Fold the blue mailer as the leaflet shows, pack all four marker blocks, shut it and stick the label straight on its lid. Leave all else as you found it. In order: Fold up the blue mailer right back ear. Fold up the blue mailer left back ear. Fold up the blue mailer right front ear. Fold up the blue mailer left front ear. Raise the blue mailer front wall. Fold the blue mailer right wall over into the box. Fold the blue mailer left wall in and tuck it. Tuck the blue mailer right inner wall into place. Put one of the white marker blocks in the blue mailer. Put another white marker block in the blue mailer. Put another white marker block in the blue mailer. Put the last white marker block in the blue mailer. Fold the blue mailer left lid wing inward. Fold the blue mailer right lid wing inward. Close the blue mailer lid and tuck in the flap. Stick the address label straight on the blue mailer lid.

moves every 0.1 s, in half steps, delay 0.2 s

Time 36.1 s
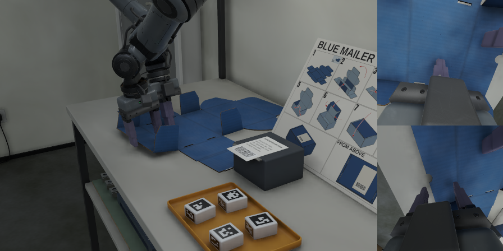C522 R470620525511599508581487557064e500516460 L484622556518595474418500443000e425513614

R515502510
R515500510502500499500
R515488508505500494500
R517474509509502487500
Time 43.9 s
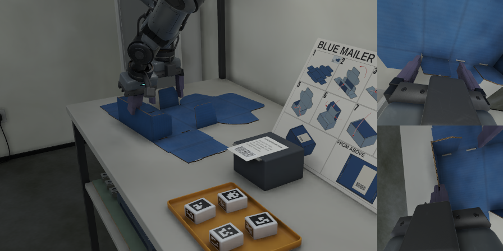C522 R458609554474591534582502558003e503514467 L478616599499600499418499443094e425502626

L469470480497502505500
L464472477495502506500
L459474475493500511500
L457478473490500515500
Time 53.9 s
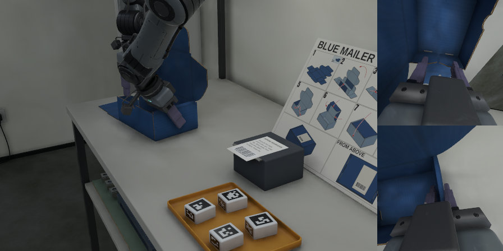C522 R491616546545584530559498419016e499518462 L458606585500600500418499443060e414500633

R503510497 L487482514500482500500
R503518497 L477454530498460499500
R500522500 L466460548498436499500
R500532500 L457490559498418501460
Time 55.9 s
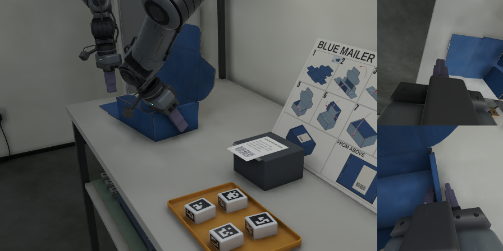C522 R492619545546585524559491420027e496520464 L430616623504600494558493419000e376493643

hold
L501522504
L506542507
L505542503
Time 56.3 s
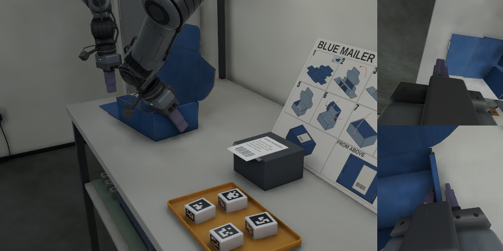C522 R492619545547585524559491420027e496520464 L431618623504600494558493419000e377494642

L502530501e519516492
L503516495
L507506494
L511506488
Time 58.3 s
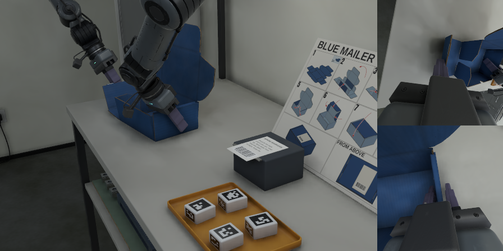C522 R492619545547585524559491420027e496520464 L441610610552583480551452429000e364492641

L502544493518500511518
L503518497
L508488491503500503536
L510472493498500501500
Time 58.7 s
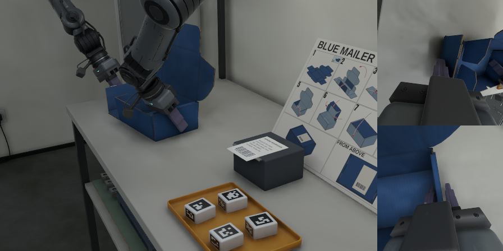C522 R492619545547585524559491420027e496520464 L444617607548586486552458426000e368497639

L512468492494500495540
L516470489492500494537
L518474484492500494500
L520478484494500493500
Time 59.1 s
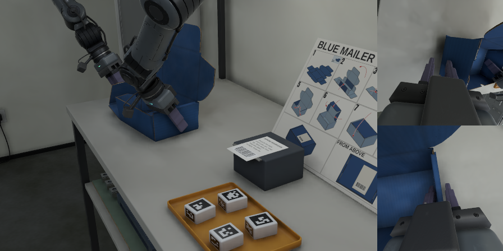C522 R492619545547585524559491420027e496520464 L446610605550585483551455427044e367494641

L523482481494500495500
L529484473495498497500
L534486467
L535490465
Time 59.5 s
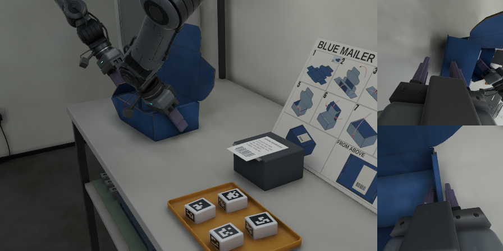C522 R492619545547585524558491419027e496520464 L451606600553582479550450429052e368494641

L537494462
L533502463
L530506466502500501500e531524491
L526506467507500504500
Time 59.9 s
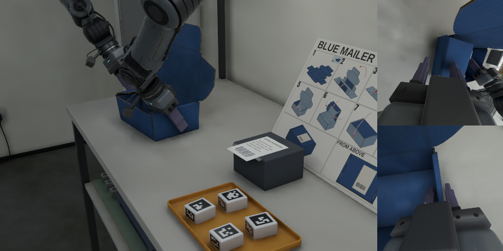C522 R492619545547585524558490419027e496520464 L458605591553582478550449430053e372499639

L523508470513498509500
L514516477522500517500
L507524488535500525500
L503530495542500529500
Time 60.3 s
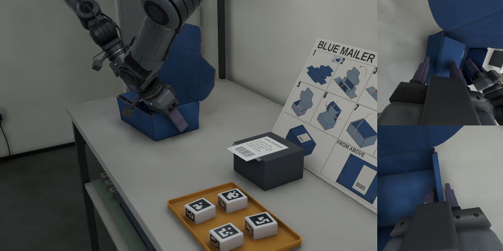C522 R492619545547585524558490419027e496520464 L463607585547587486553459425053e379504636

L500534500542500529493e570542463
L497532505539498518500e556534465
L496528507533498505483e538524474
L490524507524500495500e526508488
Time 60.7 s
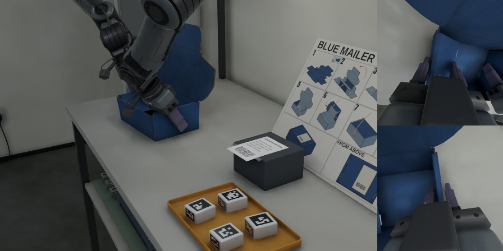C522 R492619545547585524558490419027e496520464 L464613584531594514557493418053e392513629

L490516509516500489471e519496501
L493508504510500485500e520492504
L494504500508500485490e524492503
L491504505511500488500
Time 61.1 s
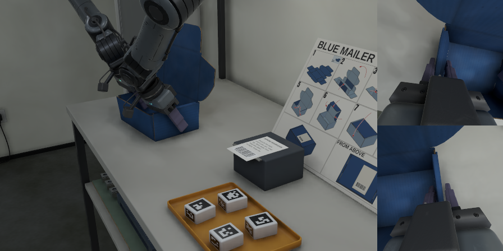C522 R492619546547585524559491420027e496520464 L462616587538589527557500418025e397512629

L493504511515500494490
L493504511512498497490
R499514498503502495523 L495508506506498500492
R500510500506502498500 L497514503
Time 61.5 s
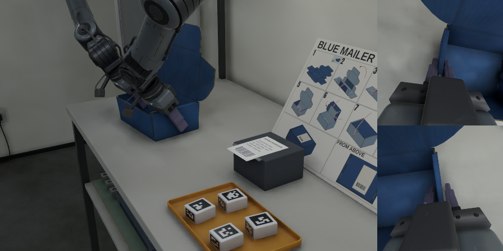C522 R492619546547585524559490420027e496520464 L462616589544584533557502418016e401511629

R499504502511502501500 L497522503
R501498504513502502500e515490500 L497530503
R501488504511502503500 L497532503
R502456501509502502500 L497534503
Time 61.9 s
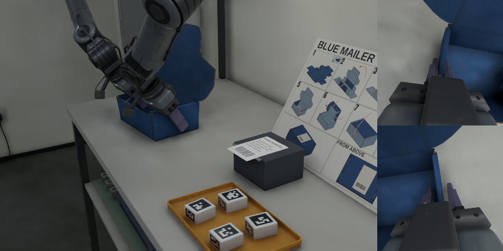C522 R492618546545585528558497419050e498519463 L462618589544584533557502418015e402512628

R502420499 L497538503504498501513
R502406493e525476464 L497536505512498505500
R499412484498500501500e517482458 L496536507519500507500
R492434452495500506500e504490434 L497534505516498504500
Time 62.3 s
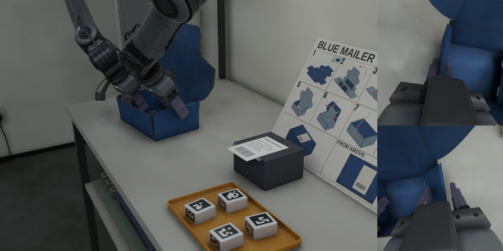C522 R492604547544584532558501418050e502515457 L461619589541585532557504418015e401513627

R483458422493500511500e491496413
R480474404489500512500e481496406
R480478404489500514500e470494405
R479482402489500514500e464492406
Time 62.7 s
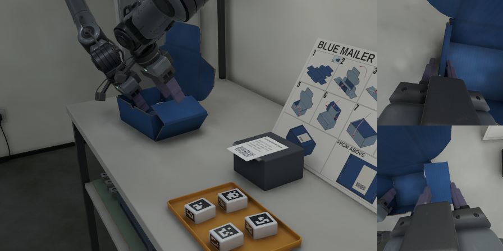C522 R489593533538588527558500418050e500513439 L461620589538586535556509418028e400514626

R481484408491500511500
R489490443493500506500
R498498480
hold
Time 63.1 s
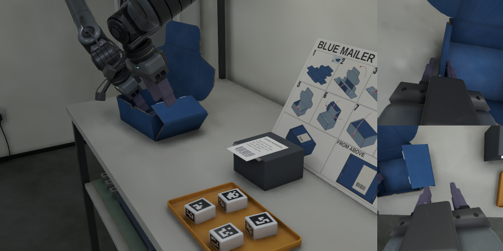C522 R485589515531593522558500418050e494511423 L461620589537586535556509418028e400514626

hold
hold
hold
R500500494
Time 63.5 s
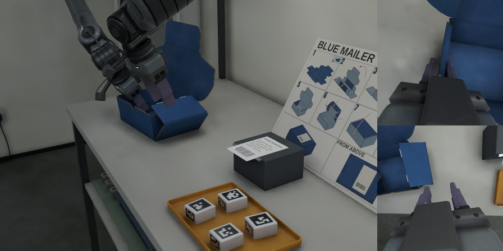C522 R485589516531593522558500418050e494511423 L461620589537586535556509418028e400514626

R500500492
R500500492
hold
hold
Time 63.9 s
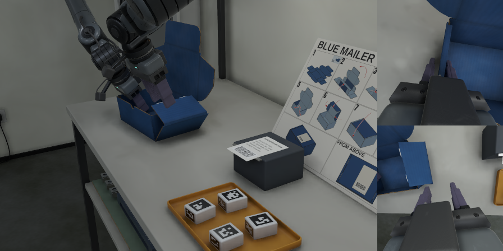C522 R484589515531593521558500418050e494511422 L461620589537586535556509418028e400514626

hold
L504518501503498491523
L504508501500498487500
L504498501497498484500
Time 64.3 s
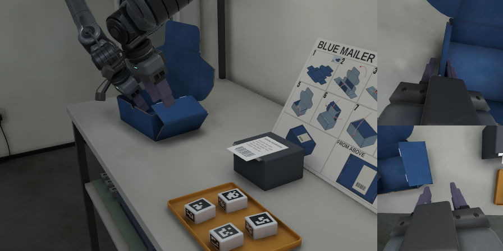C522 R485589515531593521558500418050e494511422 L461620589538586534556507418028e400514626

R500500500501500502500 L504484501496498487500
R500500500 L502452499497498490500e507472523
L502420499e500460535
L499406502501500498500
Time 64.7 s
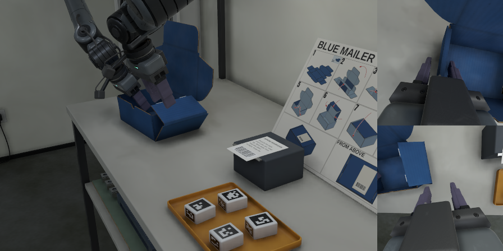C522 R485589514530593522558500418050e493511422 L461614589543585531558500418051e400510630

L488410503500500500500
L457434504495500506500
L427460507493500511500
L409474508491500513500e437460527
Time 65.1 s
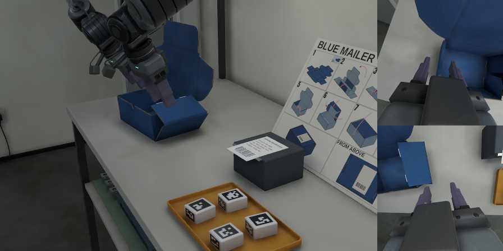C522 R485589514530593522558500418050e493511422 L457596589543585530558500419051e393501638

L407480509491500513500
L405482511491500513500
L409486508491500513500
L445492504494500508500
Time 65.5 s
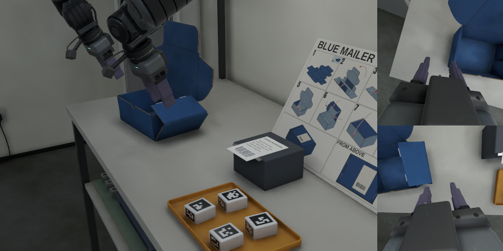C522 R485589514530593522558500418050e493511422 L436590592534591524558500418051e378492644

L484498501
hold
hold
hold
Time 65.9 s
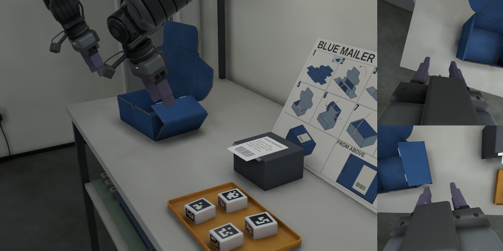C522 R485589514530593522558500418050e493511422 L429589592531593522558500418051e373489645

hold
L502502501
hold
L502500499
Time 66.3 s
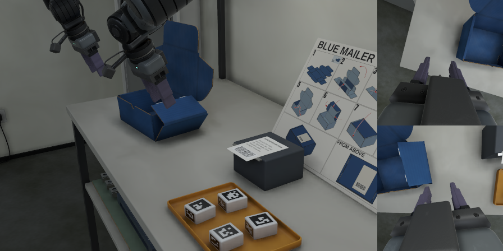C522 R485589514530593522558500418050e493511422 L429589592531593522558500419051e373489645

hold
hold
hold
R528520509512500511460 L543508496505500494500
R558538518523498522460 L584516494507500489500e563540488
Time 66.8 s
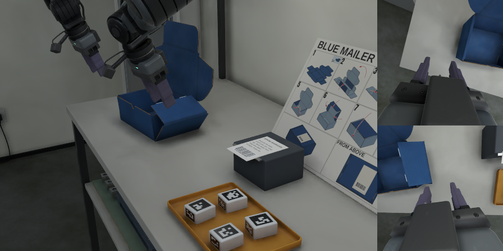C522 R485589514530593522558500418050e493511422 L429589592531593522558500418051e373489645

R576542517526498526460 L605520488509500487500e574544482
R571542521527498528500 L600518493511500486500
R557550523526498526500 L591522492509500487500
R550558521523498522465 L588532493509500487500
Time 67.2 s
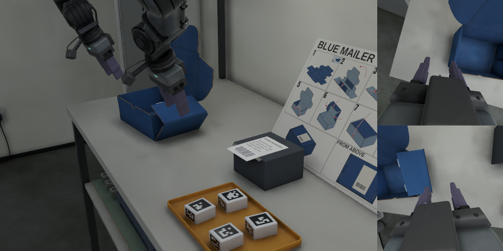C522 R497597518515592537557522421042e496506419 L447593590538589527558500418051e387498641

R527568519515500514500 L559556495506500492500
R505572517 L525582499
R491548511 L500596500e531536464
R495516504 L496592499499500498500
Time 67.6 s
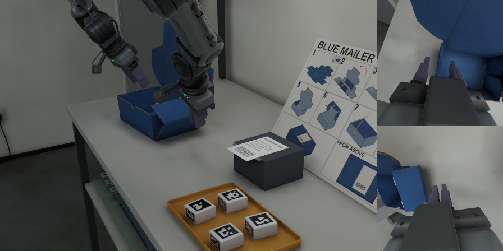C522 R506610522503587549553540425007e495512425 L463603589544584532558500419051e398507633

L503558497
R502500499500500500500 L499528498
L497516503
R498500501500500500518 L497520503
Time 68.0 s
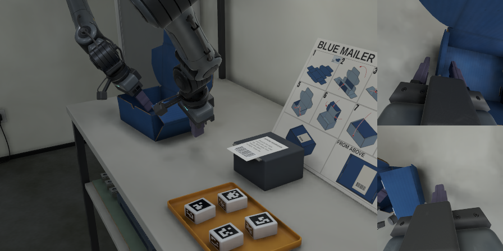C522 R505615523503587549553540425000e494513426 L463618589545584532558500419051e402512627

R501500502
R498498507500500500536 L497518505
R499484511503500503500
R498472509506500505540
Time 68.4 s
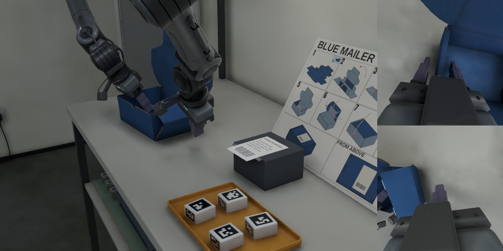C522 R504615524503587549553541425000e494513426 L463619588543585530558499419051e401512627

R497470511507500504539e510488493
R492474517508500506500
R490480522508500506500
R486484525507500504500
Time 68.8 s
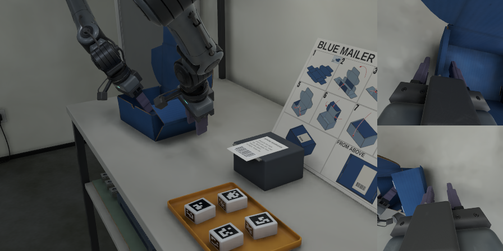C522 R504609527500585553552546427049e496511425 L463619588543585530558499419051e401513627

R481484535
R476484540501500502500
R475490543
R473496541
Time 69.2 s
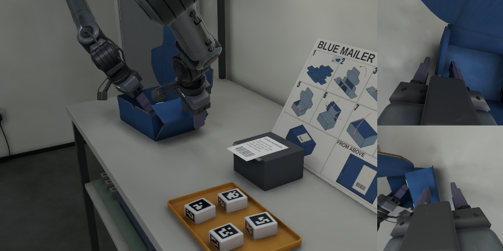C522 R500606534498582557550550429052e496513428 L463619588543585530558499419051e401513627

R474500539
R473502537499500498500
R473504535495500497500
R474506533489500493500e499514540
